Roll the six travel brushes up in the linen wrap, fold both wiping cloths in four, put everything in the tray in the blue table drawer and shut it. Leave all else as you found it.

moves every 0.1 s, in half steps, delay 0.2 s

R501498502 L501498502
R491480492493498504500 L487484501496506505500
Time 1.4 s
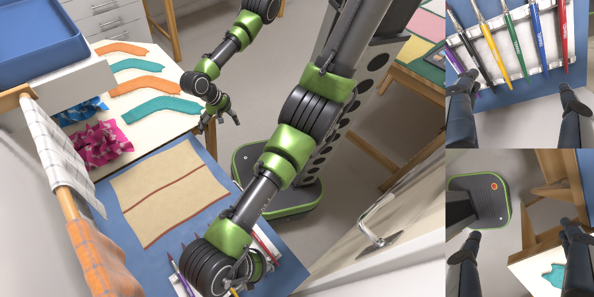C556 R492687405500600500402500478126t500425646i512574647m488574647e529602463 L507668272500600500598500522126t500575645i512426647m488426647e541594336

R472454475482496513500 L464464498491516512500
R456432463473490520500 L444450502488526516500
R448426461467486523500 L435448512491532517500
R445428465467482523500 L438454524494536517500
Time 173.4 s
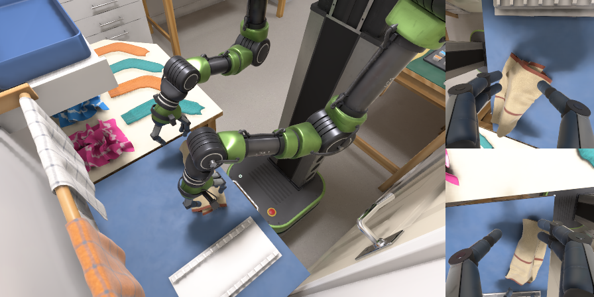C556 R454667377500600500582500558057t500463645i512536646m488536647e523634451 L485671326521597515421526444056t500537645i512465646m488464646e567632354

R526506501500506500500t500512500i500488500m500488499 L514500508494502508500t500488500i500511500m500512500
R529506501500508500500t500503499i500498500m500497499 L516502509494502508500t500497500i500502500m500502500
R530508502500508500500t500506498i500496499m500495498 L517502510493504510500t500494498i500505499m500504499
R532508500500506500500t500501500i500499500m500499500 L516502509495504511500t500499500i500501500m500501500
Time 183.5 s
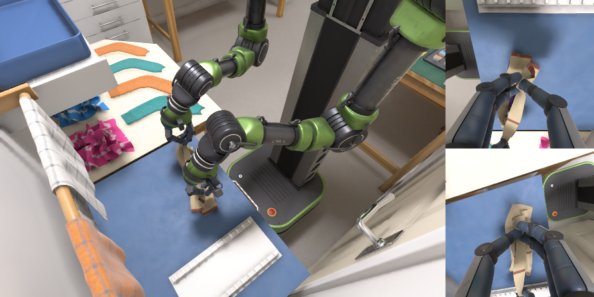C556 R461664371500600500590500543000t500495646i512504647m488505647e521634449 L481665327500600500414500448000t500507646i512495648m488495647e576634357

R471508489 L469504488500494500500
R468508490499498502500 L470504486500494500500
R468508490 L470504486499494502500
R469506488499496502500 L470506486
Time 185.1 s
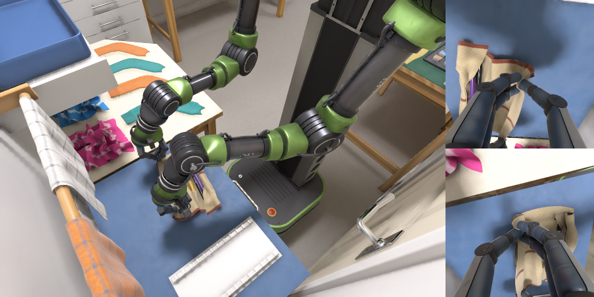C556 R440673361500600500588500548000t500495646i512504647m488505647e511632436 L462672317500600500418500442000t500507646i512495648m488495647e559629352

R473514483499498502500 L480514486
R474514484 L480514486
R473512483499498502500 L480514486
R473512483500496500500 L480512486
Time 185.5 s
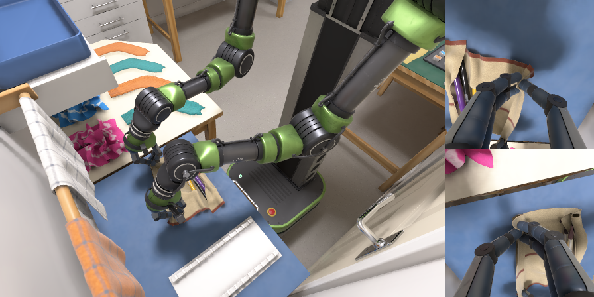C556 R434676358500600500587500549000t500495646i512504647m488505647e506631431 L457676314500600500418500442000t500507646i512495648m488495647e554628350

R471510482 L480512486
R473510483 L483510486
R474508481500498500500 L483508486
R474506481 L485508487
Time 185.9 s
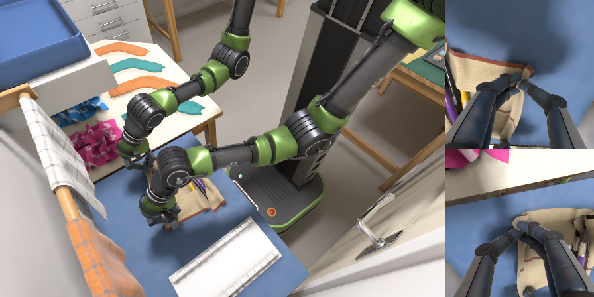C556 R430678355500600500586500551000t500495646i512504647m488505647e503630429 L454678312500600500419500442000t500507646i512495648m488495647e551626349

R474506481499498502500 L484506488
R474506481499498502500 L484506488
R472506480 L485508487
R473506479500498500500 L485506487
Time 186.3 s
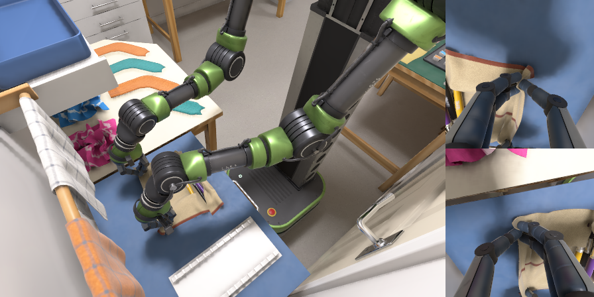C556 R424680351500600500585500552000t500496646i512504647m488505647e498627424 L450680309500600500418500442000t500507646i512495648m488495647e547624347

R477504481 L486506488
R480504486500498500500 L490504490
R485502490 L493502493
R490500493499498502500 L495502497
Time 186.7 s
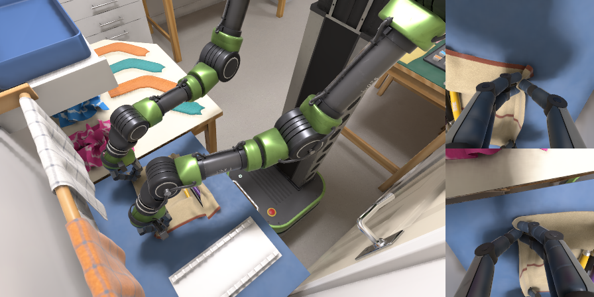C556 R420681347500600500585500553000t500496646i512504647m488505647e495625420 L448681307500600500418500442000t500507646i512495648m488495647e544623346

R495498497
R498498499
hold
hold
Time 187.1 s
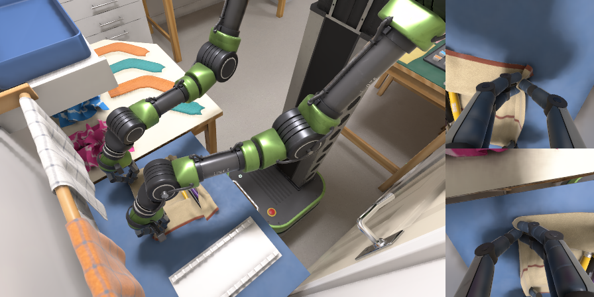C556 R418682346500600500584500554000t500496646i512504647m488505647e493624419 L447682306500600500418500442000t500507646i512495648m488495647e543622345

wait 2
R502502501 L503500500
R502504501 L503504500
R502506501 L503506500
R502506501 L502506501
hold
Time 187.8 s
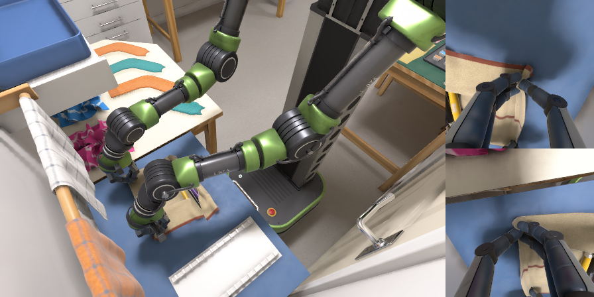C556 R418682346500600500584500554000t500496646i512504647m488505647e493624419 L447682306500600500418500442000t500507646i512495648m488495647e543622345

hold
hold
Rt500514493i500490495m500488495 Lt500485493i500512494m500510495
Rt500499497i500503498m500502498 Lt500499497i500499497m500497498
